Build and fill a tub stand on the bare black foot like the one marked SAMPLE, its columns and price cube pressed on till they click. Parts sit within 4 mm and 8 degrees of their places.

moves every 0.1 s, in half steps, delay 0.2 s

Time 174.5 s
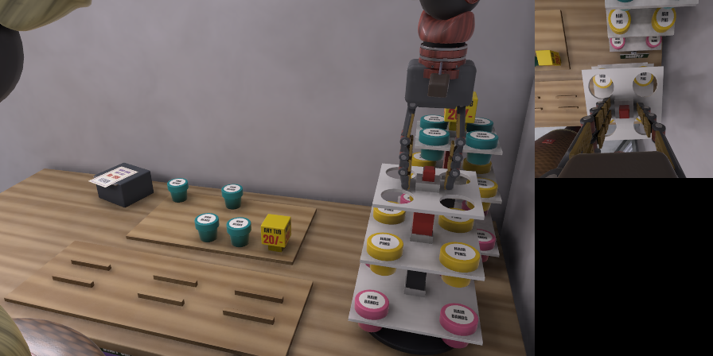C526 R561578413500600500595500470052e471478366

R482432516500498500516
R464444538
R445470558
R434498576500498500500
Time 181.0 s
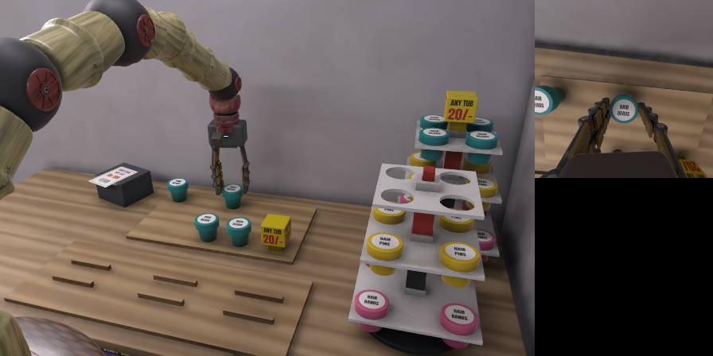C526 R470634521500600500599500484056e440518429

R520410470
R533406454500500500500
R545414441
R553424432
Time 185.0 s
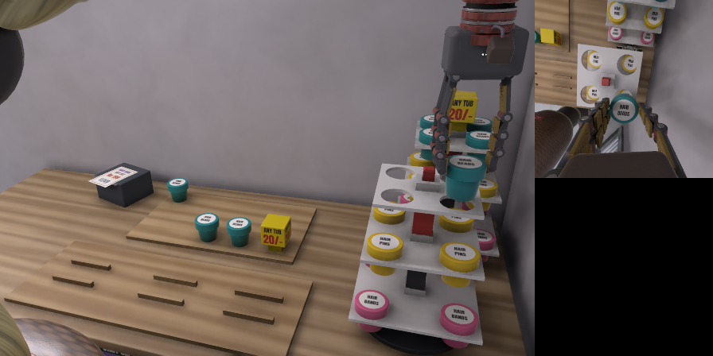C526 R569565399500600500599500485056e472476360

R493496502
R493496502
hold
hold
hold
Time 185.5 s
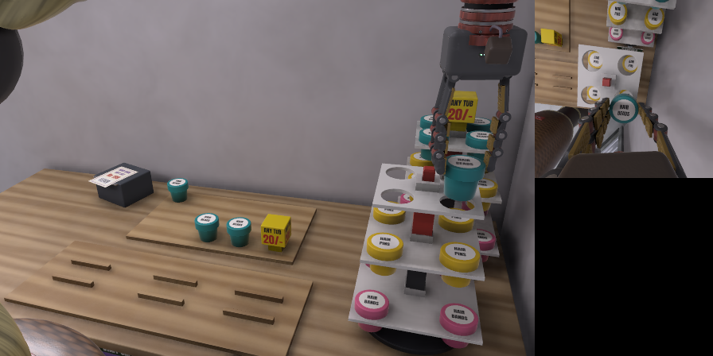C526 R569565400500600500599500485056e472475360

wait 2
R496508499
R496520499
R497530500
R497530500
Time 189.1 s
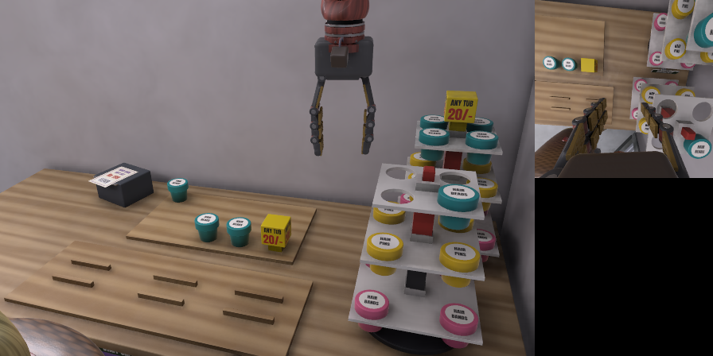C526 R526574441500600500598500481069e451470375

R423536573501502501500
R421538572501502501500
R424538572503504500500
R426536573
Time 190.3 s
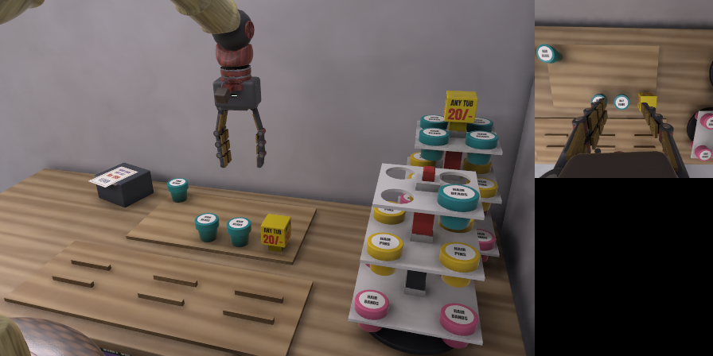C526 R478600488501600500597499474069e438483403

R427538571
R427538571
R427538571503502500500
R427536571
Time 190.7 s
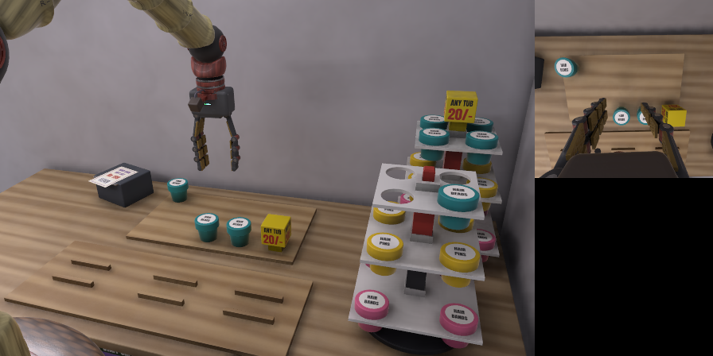C526 R462609504500600499596499472069e432493415

R426536570501502501500
R427536571501502501500
R428536570
R437532561503502500500
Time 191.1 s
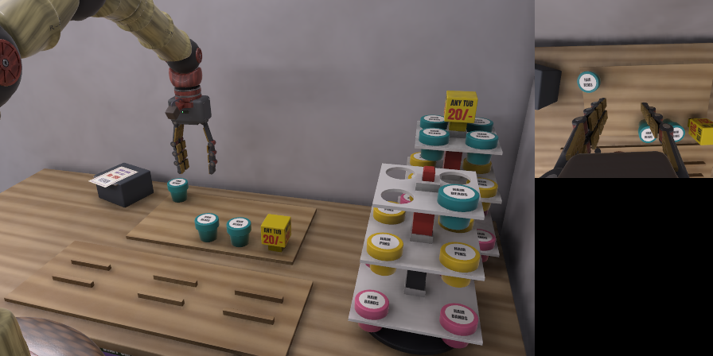C526 R446618519500600499596499470069e425505426

R448526550
R464516535
R479508519
R490500507
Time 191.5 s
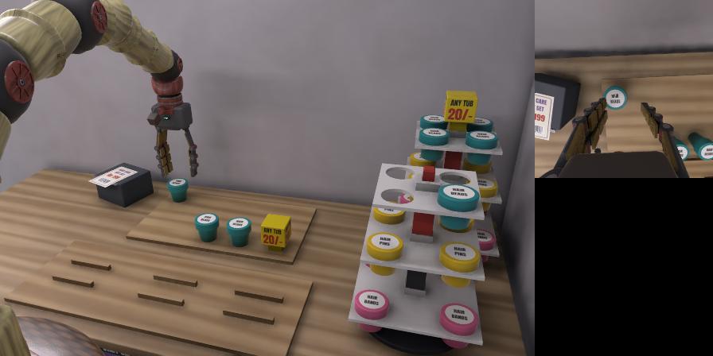C526 R433625532501600499595499469069e420517434

hold
hold
hold
hold
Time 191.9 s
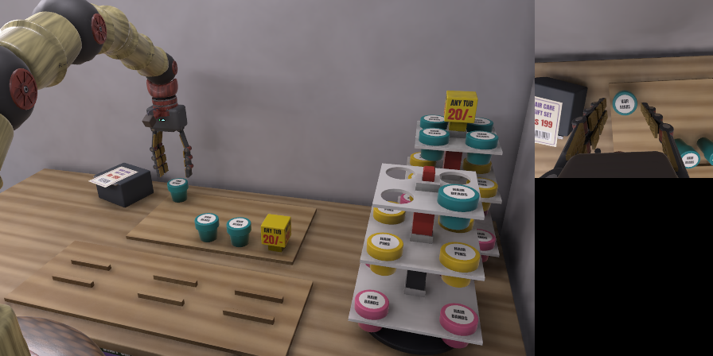C526 R430626534501600500595499469069e419518435

hold
R503496497
R505496494
R505496494
hold
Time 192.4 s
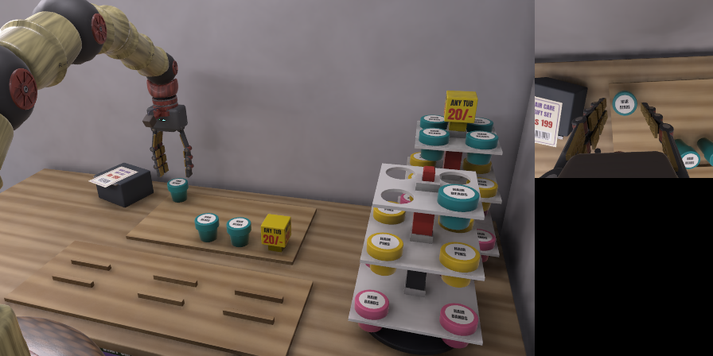C526 R431626534501600500595499469069e419518435

hold
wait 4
R501506496
R501518496
R500528494
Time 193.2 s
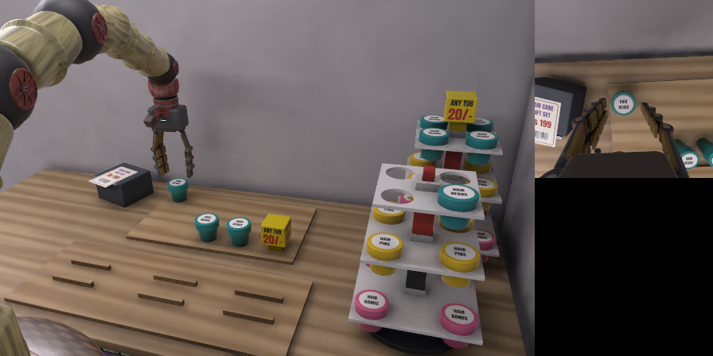C526 R431626534500600500595500469069e420518435

R500526497
R500520497
R500512497501500501486
R501504496
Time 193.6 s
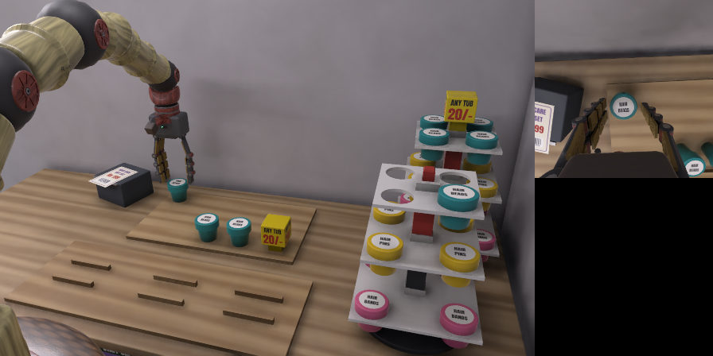C526 R431632533500600500595499469069e420521436

R501500496
hold
hold
hold
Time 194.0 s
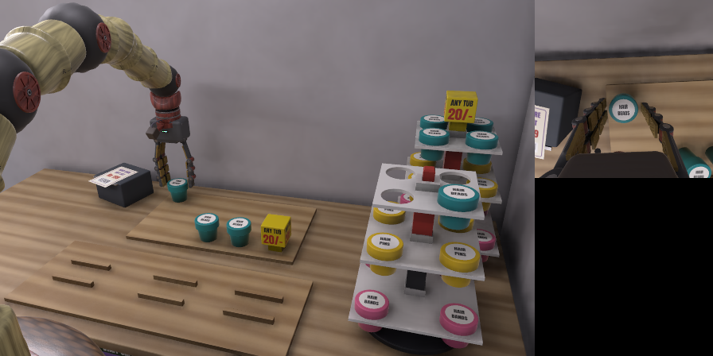C526 R431634533500600500595500469068e420522436

hold
R501496496500500500496
hold
hold
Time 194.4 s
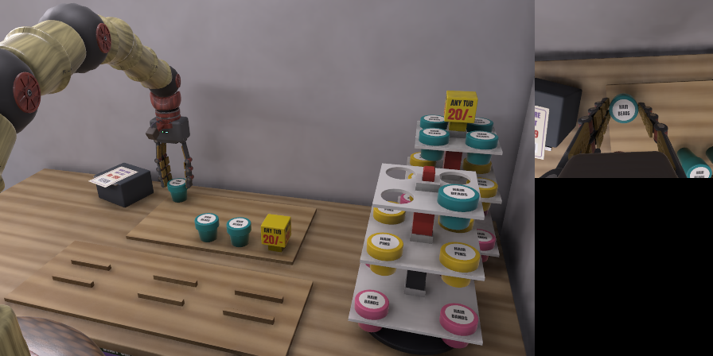C526 R431634533500600500595500469057e420522436

R501478496
R504458493
R518432481
R534420464
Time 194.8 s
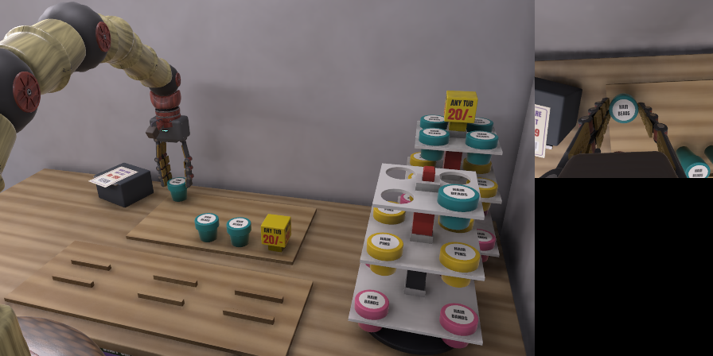C526 R432631533500600500595500469057e420519435

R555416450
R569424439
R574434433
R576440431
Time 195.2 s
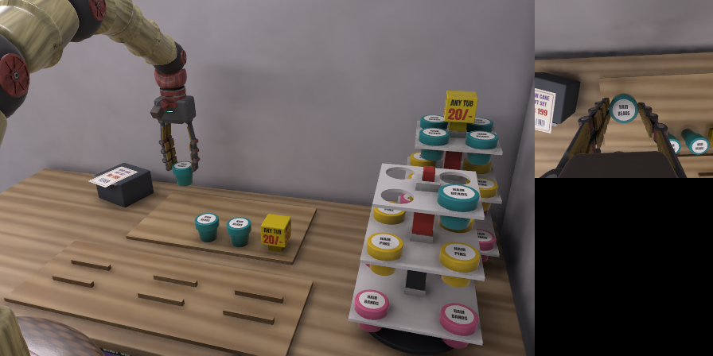C526 R442615524500600501595501469057e425505426

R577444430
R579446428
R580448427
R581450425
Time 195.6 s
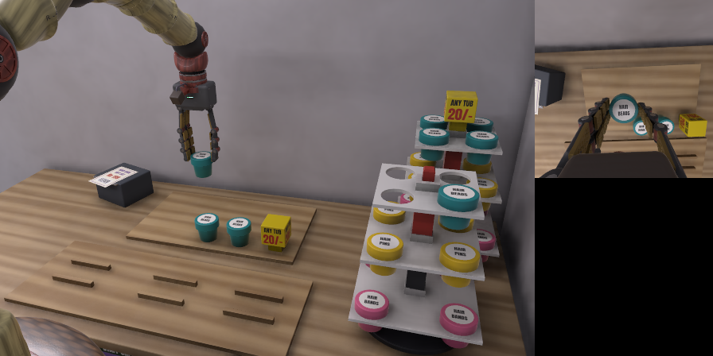C526 R458604511500600501595501469056e431492415

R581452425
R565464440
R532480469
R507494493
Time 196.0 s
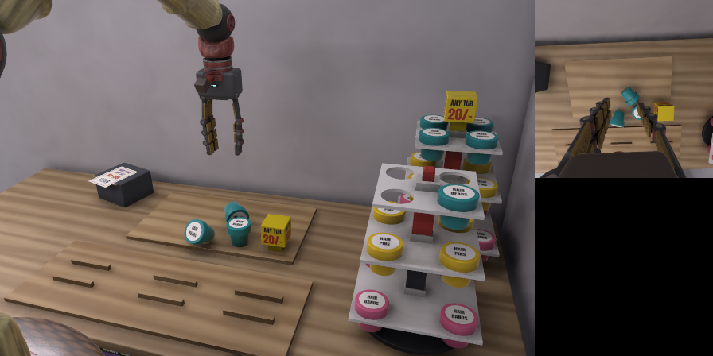C526 R474595497499600501595501469053e437484405

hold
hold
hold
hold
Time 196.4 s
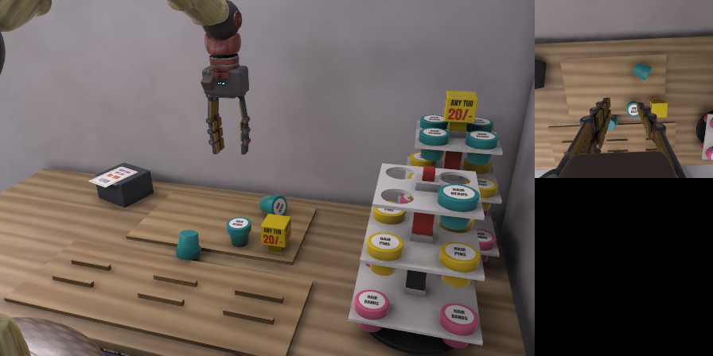C526 R474595496500600500595500469053e437484405

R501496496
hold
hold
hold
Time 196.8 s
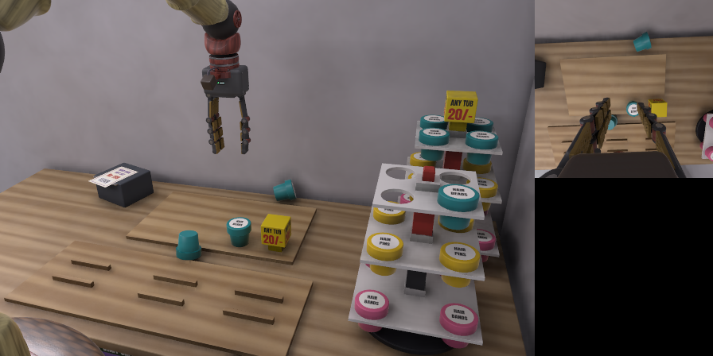C526 R474594496500600500595500469053e437484405

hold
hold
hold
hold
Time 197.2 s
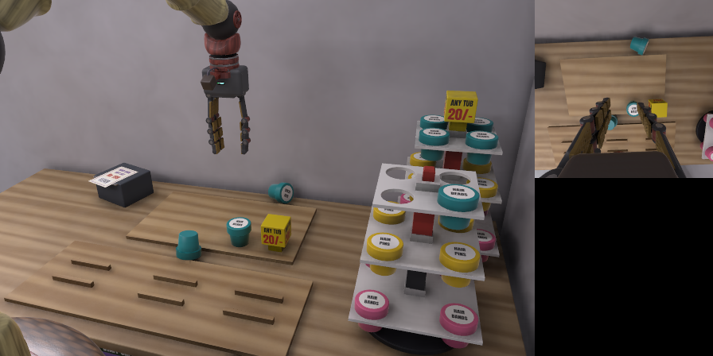C526 R474594496500600500595500469053e437484405

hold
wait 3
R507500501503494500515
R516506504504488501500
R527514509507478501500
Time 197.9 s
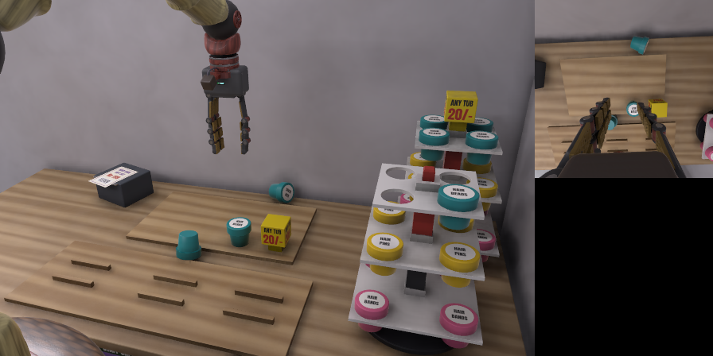C526 R474594496500600500595500470053e437484405

R536518517510472501500
R539522520511468502500
R542522520513466501500
R542520520513466501500
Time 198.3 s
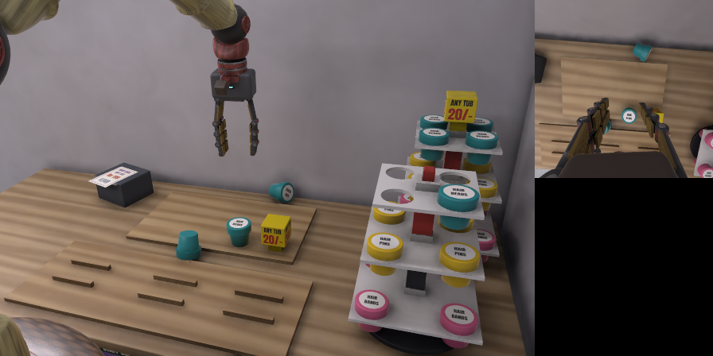C526 R480598500498600506599503486067e442487407

R540520519513466501500
R540520519514466502500
R540522519514466502500
R542520520513466501500
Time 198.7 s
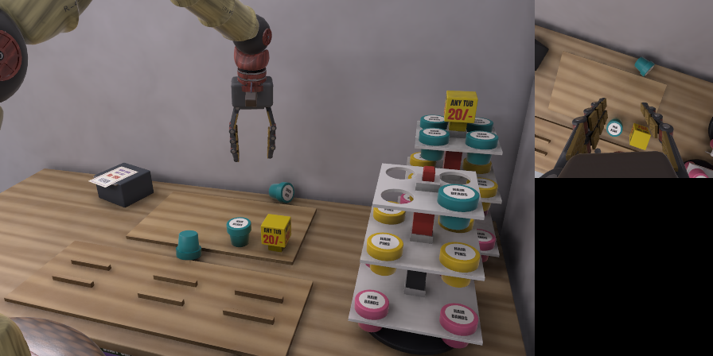C526 R489603504494599513599504512068e448493409

R542522520513466501500
R540522519513466501500
R540522519513466501500
R539520520514466502500
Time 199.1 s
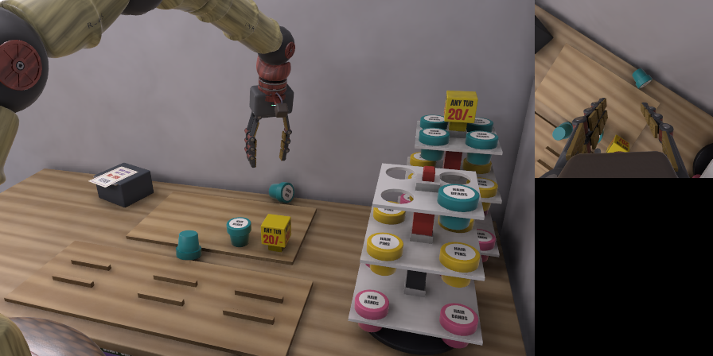C526 R497609509488597520593504536068e456501411

R539520520514466502500
R540522519513466501500
R537522519513466501500
R532528522513470501500
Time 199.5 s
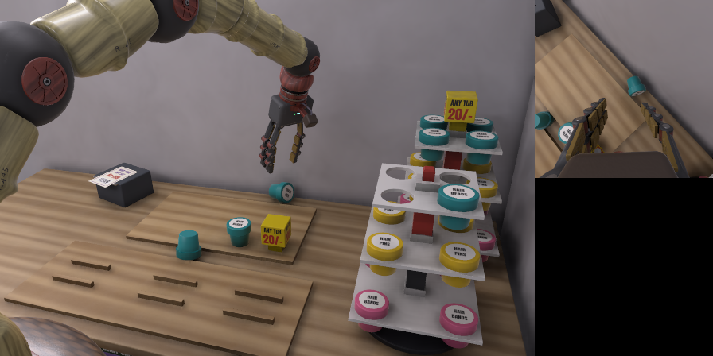C526 R506614514481595525581501559068e464512415

R526532525510476501500
R511538524506486500500
R498540523
R491532519503500500500
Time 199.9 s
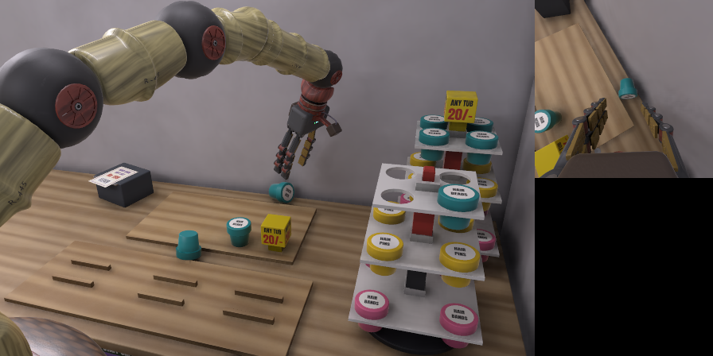C526 R512621519474593527567498574068e470527419

R492520512
R496508504
R497500500
hold
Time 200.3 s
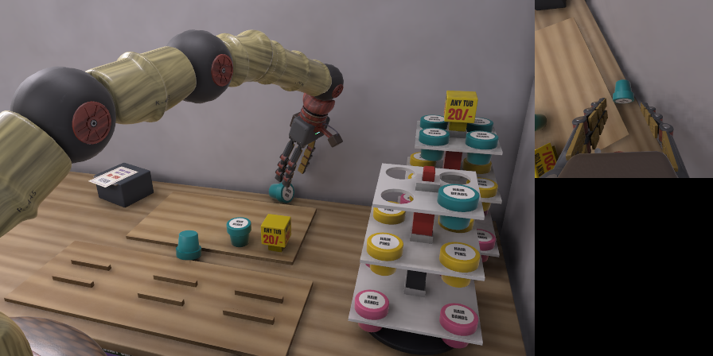C526 R511628523474593527567497574068e470533421

hold
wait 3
R493506499
R490516502500498500500
R487524505
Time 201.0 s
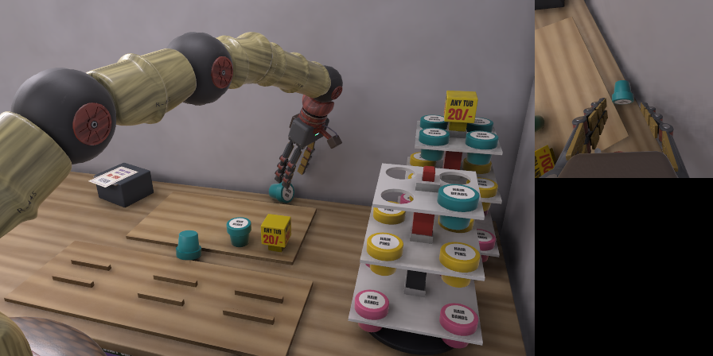C526 R511628523474593528567497574068e470533421

R486524506
R487522505
R489520503
R493518502
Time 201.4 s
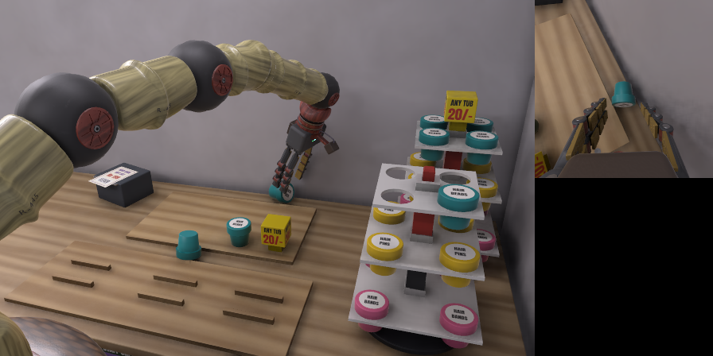C526 R509633525474593527566497575068e469537423

R493516502
R494514503
R492514503
R493514502
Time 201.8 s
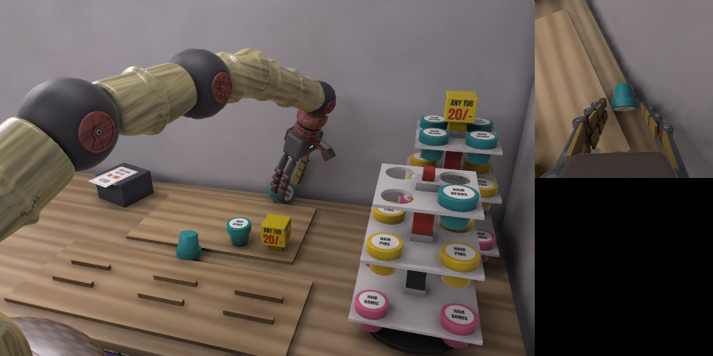C526 R508638526474593527566497575068e469540424

R493512502
hold
hold
hold
